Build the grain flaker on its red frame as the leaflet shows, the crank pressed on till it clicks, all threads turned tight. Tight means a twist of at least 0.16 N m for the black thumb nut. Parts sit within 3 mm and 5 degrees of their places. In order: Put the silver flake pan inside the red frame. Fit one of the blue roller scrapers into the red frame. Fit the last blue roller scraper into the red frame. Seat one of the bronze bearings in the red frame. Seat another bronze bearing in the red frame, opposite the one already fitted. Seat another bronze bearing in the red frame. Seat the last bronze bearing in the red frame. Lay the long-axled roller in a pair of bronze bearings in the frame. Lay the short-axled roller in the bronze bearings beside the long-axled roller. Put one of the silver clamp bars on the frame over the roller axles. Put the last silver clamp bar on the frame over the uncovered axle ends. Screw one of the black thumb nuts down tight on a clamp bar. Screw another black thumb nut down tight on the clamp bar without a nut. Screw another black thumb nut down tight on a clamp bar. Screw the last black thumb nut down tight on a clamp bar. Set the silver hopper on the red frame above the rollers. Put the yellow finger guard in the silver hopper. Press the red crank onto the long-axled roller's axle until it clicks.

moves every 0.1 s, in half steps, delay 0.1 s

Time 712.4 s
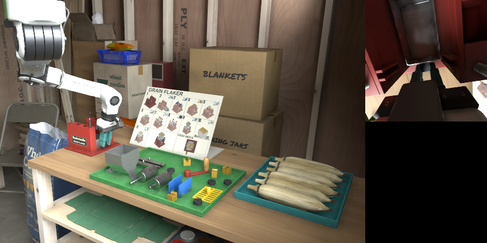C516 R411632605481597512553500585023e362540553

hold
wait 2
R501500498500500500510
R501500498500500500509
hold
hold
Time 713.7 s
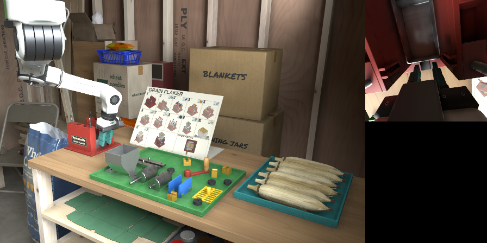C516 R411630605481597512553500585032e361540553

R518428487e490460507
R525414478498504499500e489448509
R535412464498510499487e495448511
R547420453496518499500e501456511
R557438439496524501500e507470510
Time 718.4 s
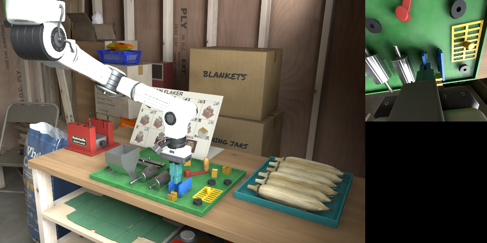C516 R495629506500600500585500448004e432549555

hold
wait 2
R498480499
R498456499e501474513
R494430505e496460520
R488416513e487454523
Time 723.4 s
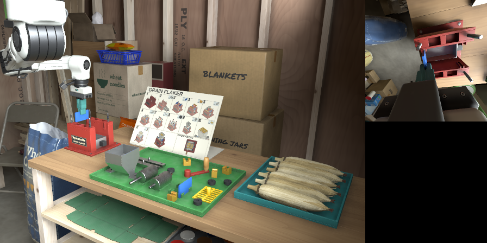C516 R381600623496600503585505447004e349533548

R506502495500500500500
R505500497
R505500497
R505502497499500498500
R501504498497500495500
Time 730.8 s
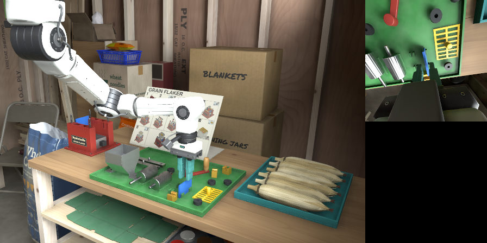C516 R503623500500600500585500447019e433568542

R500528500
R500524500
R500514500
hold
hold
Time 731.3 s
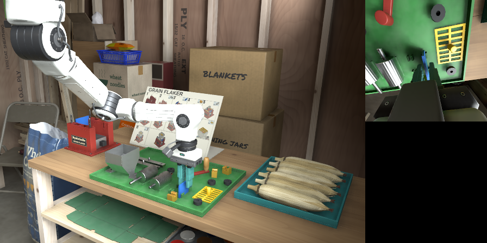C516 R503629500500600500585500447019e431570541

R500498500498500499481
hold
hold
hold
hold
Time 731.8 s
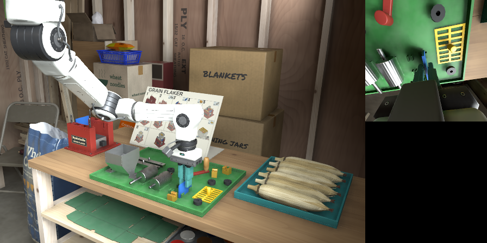C516 R503629500500600499585500447009e431570541

hold
hold
hold
R500480500
R499458502e506480514
R494434505e507472521
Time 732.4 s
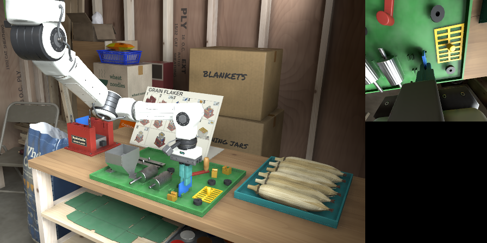C516 R503626500500600499585500448004e431570541

R488420511e501470525
R475416530e488452542
R458422546e469440556
R442438562e447432562
R433458572501500502500e428438556
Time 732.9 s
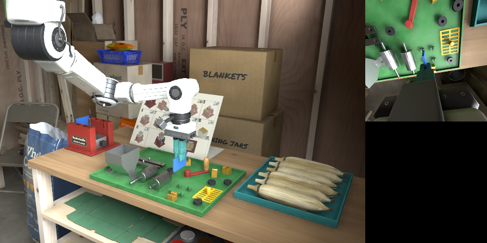C516 R497606508501600500585499447004e429559550

R429474579e411454543
R425486580e400472527
R425490580e397480518
R427492581501500502500e399480510
R426492583e401478505
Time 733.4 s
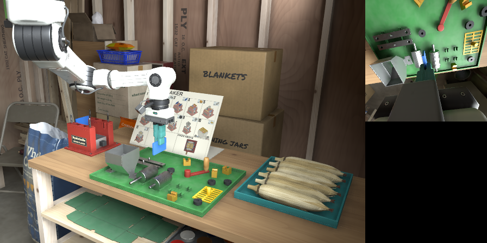C516 R478601528500600500585500447004e405549560

R424492582e402476499
R425492580e406474496
R427492581
R427492581501500502500
R427490581
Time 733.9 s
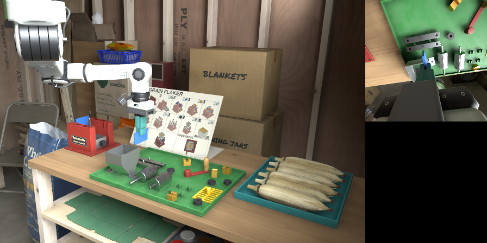C516 R458599550499600501585501447004e380543560

R427492581
R426492583e433474479
R427492581e441470481
R427492581501500502500
R427492581
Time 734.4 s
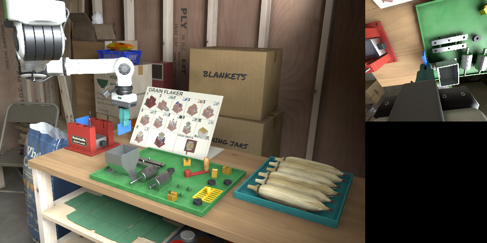C516 R439597571498600501585503447004e361536554

R427490581
R425492580e465478484
R427492581502500501500e471490483
R426494583
R427496581501500502500
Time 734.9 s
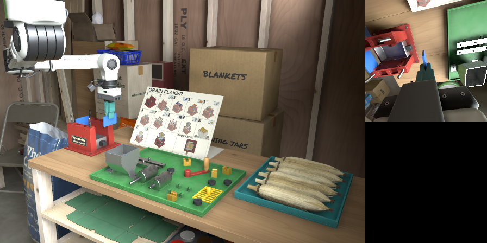C516 R420595592497600502585503447004e351532550

R431500574
R440504564
R458514546
R478520527502500501500
R493516510
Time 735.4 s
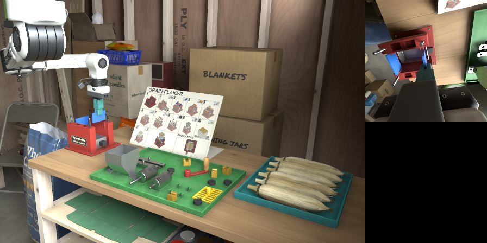C516 R405597608496600502585504447004e349532548

R497506503
hold
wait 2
R499502498
R499506498
R499508498
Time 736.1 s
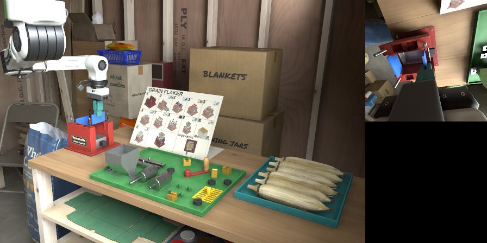C516 R404599609496600503585505447004e350533548

R500508500
R502506499
R505502497
R506502495e501496502
R505500497
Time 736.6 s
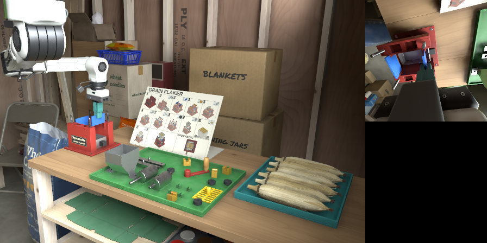C516 R404600609496600503585505447004e350534548

R505500497
R505502497497500497500
R500502500495500494500
R498504501496500493500
R498504501496500493500
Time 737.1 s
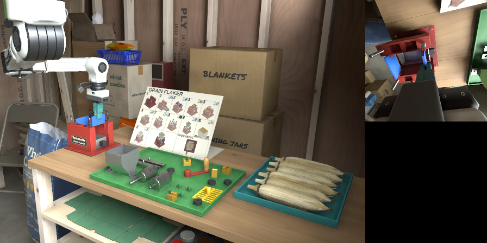C516 R404601609496600502585504448004e350533548

R498504501497500495500
hold
R500500500
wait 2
R500510500
R500520500
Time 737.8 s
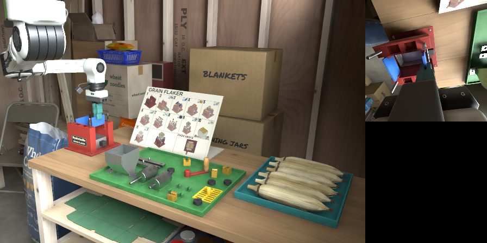C516 R404602609500600500585500448004e350535548

R501524498
R501520498
R500516500
R500512500
R500506500
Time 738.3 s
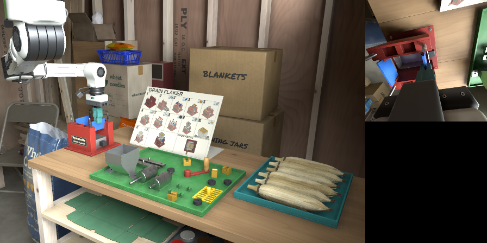C516 R404607609500600500585500448004e350538547

hold
hold
R500502500500500500512
hold
hold
hold
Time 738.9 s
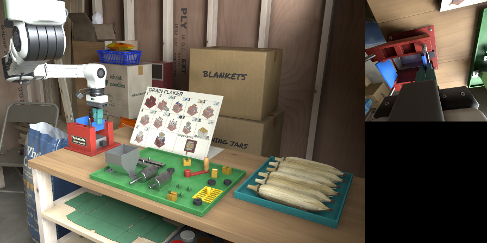C516 R404608609500600499585500447011e351538547

hold
hold
R500488500
R501470498
R515458492500504500517e498476508
R543460479500512500500e505476512
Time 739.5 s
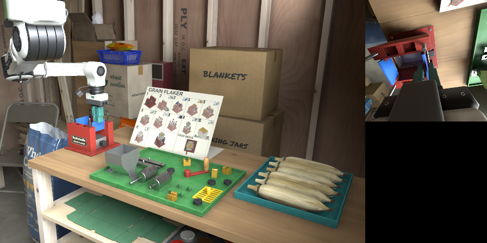C516 R404604609500600500585500447016e350537547

R574476467500520500500e520488518
R591496458500522500500e533502522
R596512455500524500500e541512522
R596522455500524500500e548518522
R596526455500526500500e553518524
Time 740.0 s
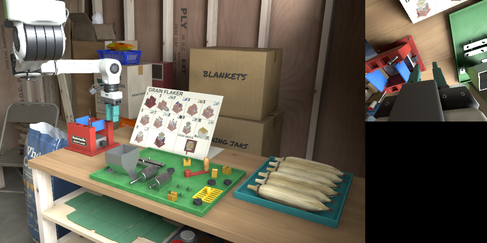C516 R425602599500600500574500433033e356535552

R599526454500526500500e557514525
R599524454500524500500
R596526455500524500500
R596526455501524498500
R596526455501526498500e574516517
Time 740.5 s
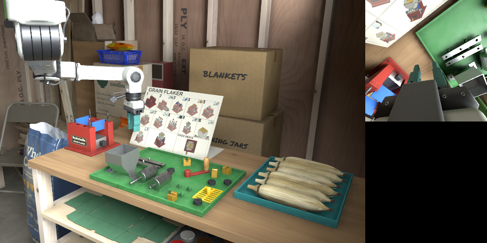C516 R450609588499600500557500418033e372540558

R596526455500526500500e579510516
R596526455500524500500e583512514
R596526455500524500500e585514508
R596526455500524500500e589516503
R596524455501524498500e590512499
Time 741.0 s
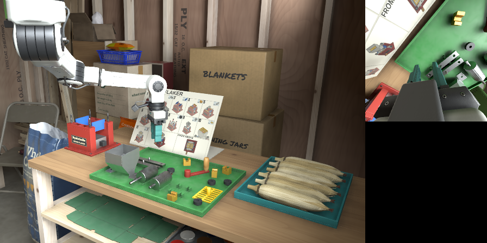C516 R475616576499600500537500407033e393543562

R596524455501524498500e591510495
R594524456501524498500e592508491
R591524458500524500500
R575520465500520500500
R553514474501514498500
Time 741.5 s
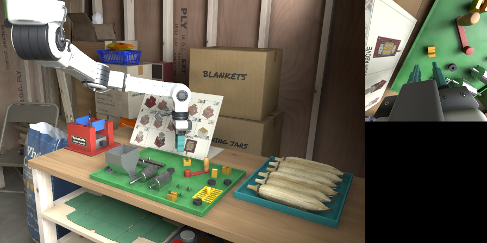C516 R500622565499600500516500401033e417546560

R531508486501508498500
R514502494
hold
hold
hold
hold
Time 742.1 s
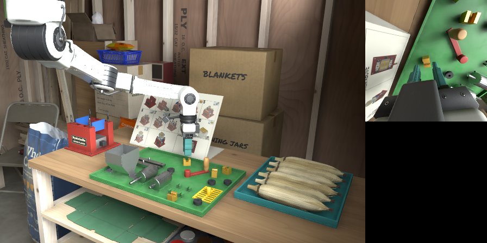C516 R506624562500600500511500401033e425547558

R500512500
R499526498
R499532498
R501530498
R501526498
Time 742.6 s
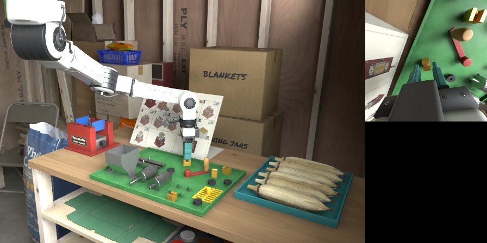C516 R506629562500600500511500401033e426549557

R501522498
R499512502
hold
hold
R500498500500500500467
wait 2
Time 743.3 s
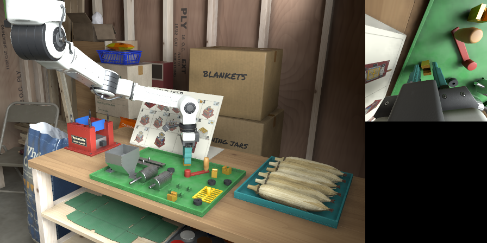C516 R506633562500600500511500401033e426552555

hold
hold
hold
hold
hold
R498480499e495484509
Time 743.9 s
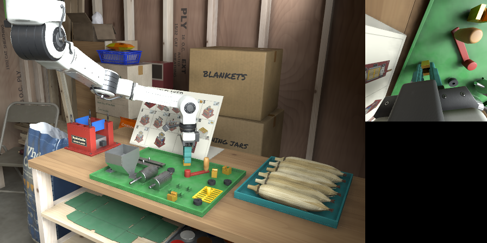C516 R506633562500600500511500401020e426552555

R496458501
R483434510502502501500
R467424520502506501500
R444426536502510501500
R426440545501512502500e428462527
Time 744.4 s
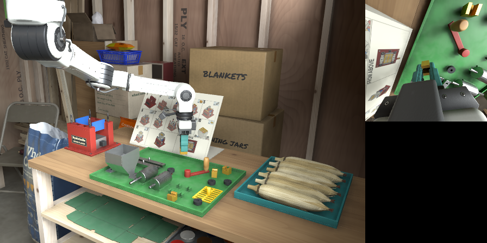C516 R501619565500600501508501400020e421546560

R414454552503514503500e421464523
R411462555503516503500e418468516
R409468555503516503500e418472510
R409470555503516503500e422476504
R409470555504516501500e423476501
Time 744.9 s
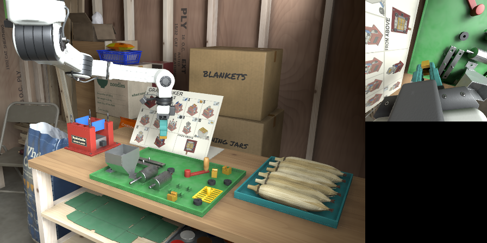C516 R478608579499600504495504400020e401537565

R409472557504514501500e422476496
R409472557503514503500e424470495
R409472555503516503500
R411470557504516501500
R409470557504516501500
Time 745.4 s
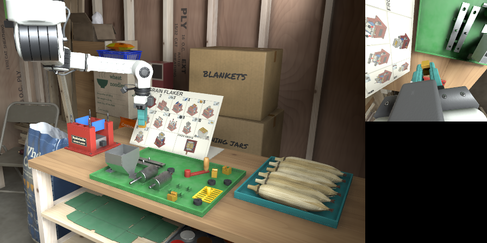C516 R454601593498600508481507402020e380530563

R409472557503516503500e440470485
R409472555503516503500
R411472555506516502500
R409472557506514502500
R409470557503514503500
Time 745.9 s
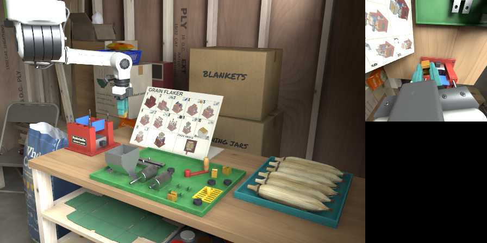C516 R431594608498599512467511406020e364524559

R411470557503516503500e461500478
R411474557504516501500
R409484555506516502500
R412498554506516502500
R422516548504514501500
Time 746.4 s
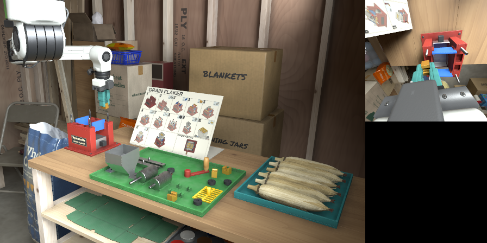C516 R407588623498599516453513412020e354523553

R441540537502510501500
R462556524503506503500e503526497
R480556511e506522500
R493542504502502501500e504518499
R500522500
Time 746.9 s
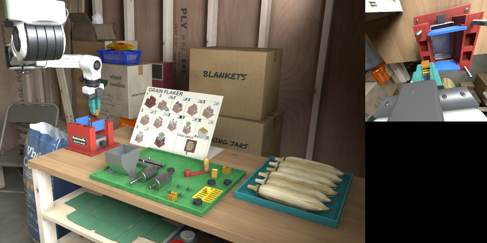C516 R395600630498598517448514416020e352529551

R501508498
hold
R500498500
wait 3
R500502500498500499500
R501506502
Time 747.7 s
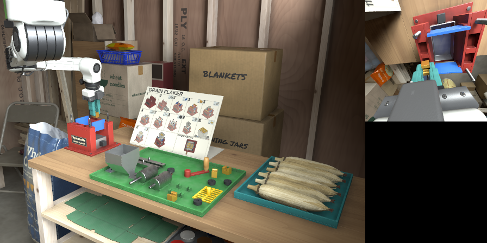C516 R395602630498598518447514416020e353530551

R501508502498500499500
R501508498
R502506494
R502504494
R501502496
